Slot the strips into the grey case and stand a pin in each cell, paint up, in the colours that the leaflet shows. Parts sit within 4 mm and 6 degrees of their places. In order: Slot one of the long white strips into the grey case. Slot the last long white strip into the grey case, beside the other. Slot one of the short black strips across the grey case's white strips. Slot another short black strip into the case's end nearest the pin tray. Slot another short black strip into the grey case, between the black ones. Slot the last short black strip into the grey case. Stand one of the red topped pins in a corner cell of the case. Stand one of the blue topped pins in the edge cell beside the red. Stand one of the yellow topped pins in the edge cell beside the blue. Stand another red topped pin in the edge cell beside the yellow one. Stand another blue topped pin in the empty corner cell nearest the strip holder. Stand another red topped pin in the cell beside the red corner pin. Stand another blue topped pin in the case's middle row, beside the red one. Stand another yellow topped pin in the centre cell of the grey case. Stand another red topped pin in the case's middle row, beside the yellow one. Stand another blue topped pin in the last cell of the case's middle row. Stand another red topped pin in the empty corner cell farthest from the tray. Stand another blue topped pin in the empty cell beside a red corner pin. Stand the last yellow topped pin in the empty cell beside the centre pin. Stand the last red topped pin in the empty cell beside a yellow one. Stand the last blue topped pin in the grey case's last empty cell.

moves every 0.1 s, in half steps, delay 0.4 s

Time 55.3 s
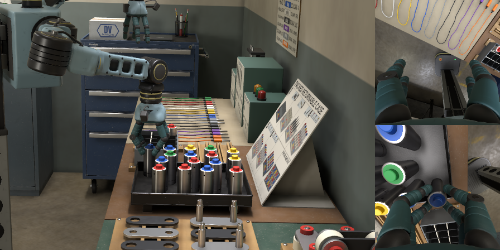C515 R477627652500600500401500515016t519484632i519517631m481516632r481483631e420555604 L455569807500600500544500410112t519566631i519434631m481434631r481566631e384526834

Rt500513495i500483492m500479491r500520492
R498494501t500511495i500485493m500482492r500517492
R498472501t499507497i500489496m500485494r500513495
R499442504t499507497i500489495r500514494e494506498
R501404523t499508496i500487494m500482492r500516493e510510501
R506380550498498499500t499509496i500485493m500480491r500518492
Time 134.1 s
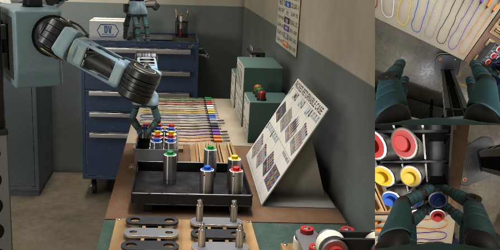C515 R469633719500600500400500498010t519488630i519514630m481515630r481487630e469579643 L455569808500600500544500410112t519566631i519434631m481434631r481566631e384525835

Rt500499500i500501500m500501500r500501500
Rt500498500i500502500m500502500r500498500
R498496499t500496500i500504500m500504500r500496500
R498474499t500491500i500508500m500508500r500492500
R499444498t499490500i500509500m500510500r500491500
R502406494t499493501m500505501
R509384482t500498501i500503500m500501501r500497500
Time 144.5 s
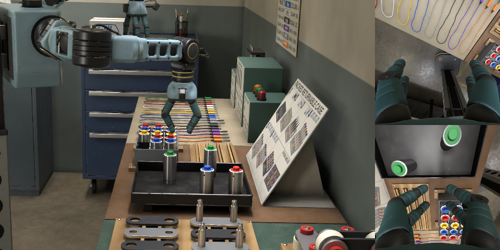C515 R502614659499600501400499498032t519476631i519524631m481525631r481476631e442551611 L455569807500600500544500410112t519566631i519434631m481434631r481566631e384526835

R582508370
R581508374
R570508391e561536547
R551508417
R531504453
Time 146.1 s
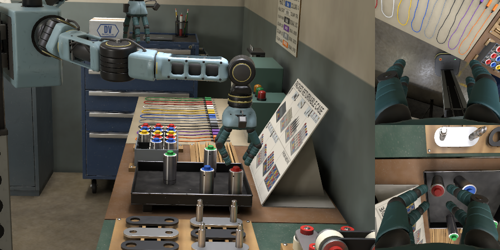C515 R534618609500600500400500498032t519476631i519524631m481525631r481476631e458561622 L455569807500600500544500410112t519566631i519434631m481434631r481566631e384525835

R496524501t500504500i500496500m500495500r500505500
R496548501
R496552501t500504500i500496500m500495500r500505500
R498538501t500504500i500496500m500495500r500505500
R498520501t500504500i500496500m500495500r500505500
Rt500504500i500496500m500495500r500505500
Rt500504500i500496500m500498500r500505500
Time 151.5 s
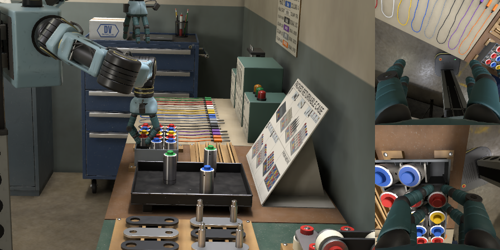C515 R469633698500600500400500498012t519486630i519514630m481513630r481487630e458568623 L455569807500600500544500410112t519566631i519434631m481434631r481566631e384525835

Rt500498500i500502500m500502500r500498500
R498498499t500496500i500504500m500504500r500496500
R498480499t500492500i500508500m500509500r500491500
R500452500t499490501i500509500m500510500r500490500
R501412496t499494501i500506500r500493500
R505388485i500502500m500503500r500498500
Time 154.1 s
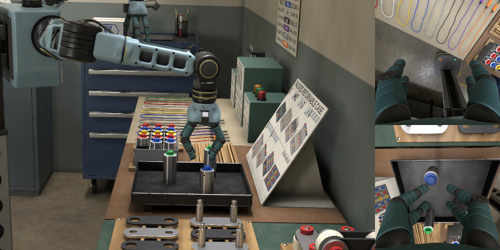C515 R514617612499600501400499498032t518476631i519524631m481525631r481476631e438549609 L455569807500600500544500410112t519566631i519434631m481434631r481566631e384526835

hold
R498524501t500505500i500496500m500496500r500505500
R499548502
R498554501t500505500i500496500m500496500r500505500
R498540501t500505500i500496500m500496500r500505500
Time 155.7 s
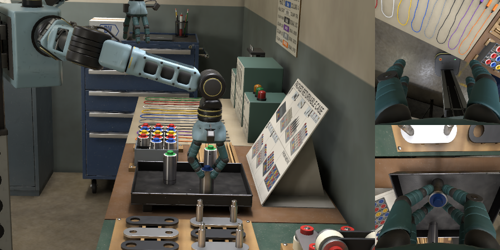C515 R516627609500600500400500498012t519487631i519516630m481516630r481487630e442552610 L455569807500600500544500410112t519566631i519434631m481434631r481566631e384525835

R473384542t499509496i500484493m500485493r500515493e466478488
R453388574t499510496i500482492m500483492r500517492e458478486
R438410598m500483493
R428438618
R423456626m500484493
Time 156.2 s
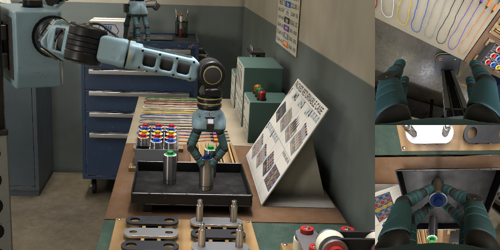C515 R514615612500600500400500498011t519488630i519515630m481515630r481487630e438548609 L455569807500600500544500410112t519566631i519434631m481434631r481566631e384526835

R420468629
R420474631
R419478633e504506499
R417480632e520512504
R417482632e534522506
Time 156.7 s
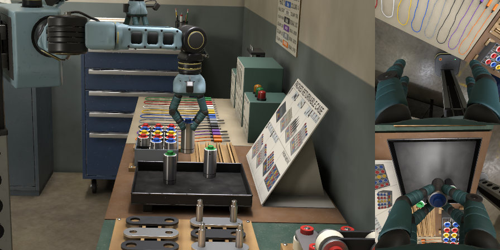C515 R500601636501600499400501498011t519488630i519515630m481515630r481487630e429544607 L455569807499600500544500410112t519566631i519434631m481434631r481566631e384526835

R419484633
R419490633
R420504629
R432538609
R449570583
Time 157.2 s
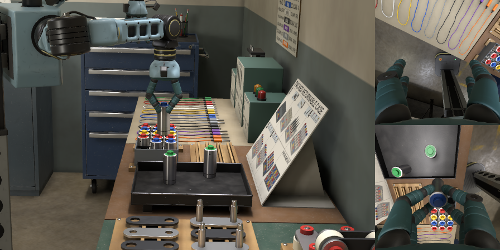C515 R483598665501600499400501498011t519488630i519515630m481515630r481487630e433546607 L455569807500600500544500410112t519566631i519434631m481434631r481566631e384525835

R467584549
R481580522
R490552507
hold
hold
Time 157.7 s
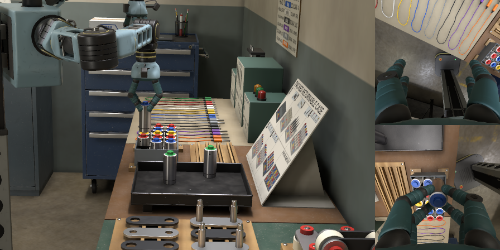C515 R471608687500600499400500498011t519488630i519515630m481515630r481487630e448555614 L455569808500600500544500410112t519566631i519434631m481434631r481566631e384525835

R498496501
hold
hold
R499502502
R499512502
R499526502
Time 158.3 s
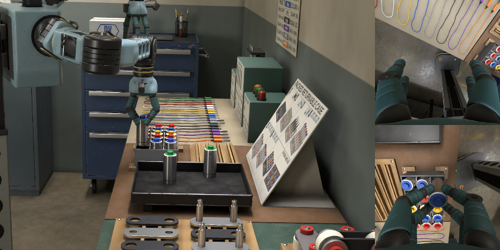C515 R470615688500600500400500498011t519488630i519515630m481515630r481487630e449556614 L455569807500600500544500410112t519566631i519434631m481434631r481566631e384525835

R498540499
R496558499
R496568499
R496560501
R496542501
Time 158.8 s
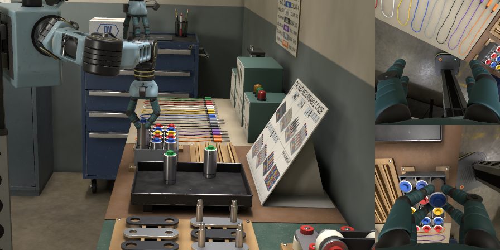C515 R470620688500600500400500498011t519488630i519515630m481515630r481487630e449558615 L455569807500600500544500410112t519566631i519434631m481434631r481566631e384525835

R496520501
hold
hold
hold
hold
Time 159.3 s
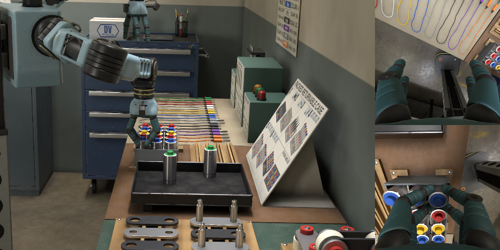C515 R470633688500600500400500498011t519488630i519515630m481515630r481487630e451561616 L455569807500600500544500410112t519566631i519434631m481434631r481566631e384525835

hold
R498502499t499507498i501487495m501487495r501513495
Rt500502499i500495498m500496498r500504498
Rt500499500i500501500m500501500r500499500
R500498500t500497500i500503500m500503500r500497500
R498482499t500495500i500505500m500505500r500495500
R501458498t499487500i500511500m500512500r500488500
R507422492t499487500i500512500m500512500r500488500
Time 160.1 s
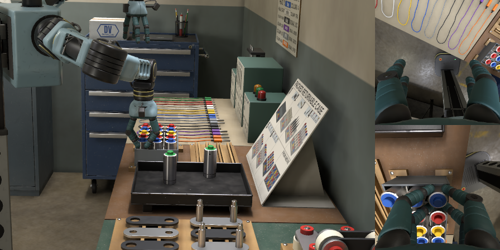C515 R470633688500600500400500498012t519487630i519515630m481515630r481486630e450561616 L454569807500600500544500410112t519566631i519434631m481434631r481566631e384525835

R516400480t500493500i500506500m500506500r500493500
R537402452i500501501m500500501
R557420427t500501501
R573438409i500499500
R579450402e456470481
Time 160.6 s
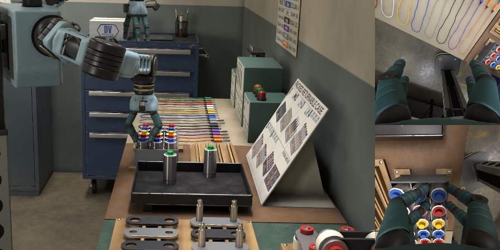C515 R471624687500600500400500498037t518474630i519527631m481527630r481475631e448557614 L455569807500600500544500410112t519566631i519434631m481434631r481566631e384525835

R569460414e469484487
R553472432
R530482461
R513492483
hold
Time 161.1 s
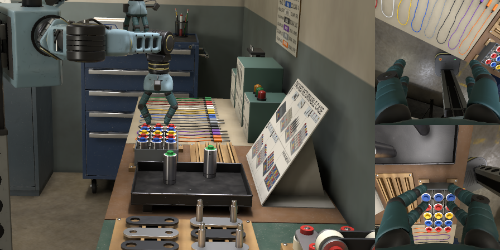C515 R485609670499600501400499498036t519474631i519526631m481526631r481474631e438548609 L455569807500600500544500410112t519566631i519434631m481434631r481566631e384525835

hold
hold
hold
hold
hold
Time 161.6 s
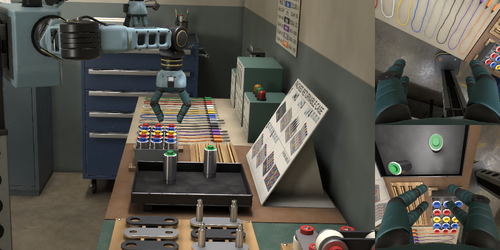C515 R491606663500600500400500498036t519474631i519526631m481526631r481474631e437547609 L455569807500600500544500410112t519566631i519434631m481434631r481566631e384525835

hold
hold
hold
hold
hold
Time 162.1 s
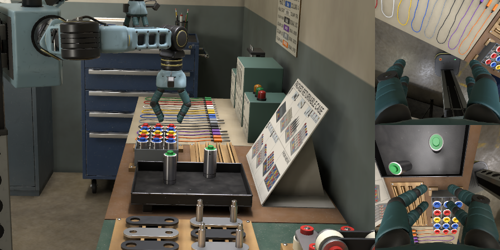C515 R491606663500600500400500498036t519474631i519526631m481526631r481474631e437547609 L455569807500600500544500410112t519566631i519434631m481434631r481566631e384525835

hold
hold
hold
hold
hold
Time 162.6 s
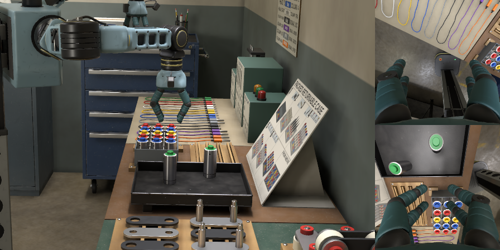C515 R491606663500600500400500498036t519474631i519526631m481526631r481474631e437547609 L455569807500600500544500410112t519566631i519434631m481434631r481566631e384525835

done
